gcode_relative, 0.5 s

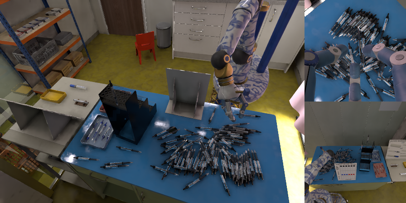R 554 20 227, 40 47 -79, 46 -85 -27, 27, tips 0 -22 147, 18 11 146, -19 10 146. Base. Camera 1110 -71 858, -60 -33 -73, -41 91 -7

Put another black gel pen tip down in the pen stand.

G91 G1 X-59.3 Y-44.6 Z-81.9 A-17.0 B14.7 C-18.9 S27.2
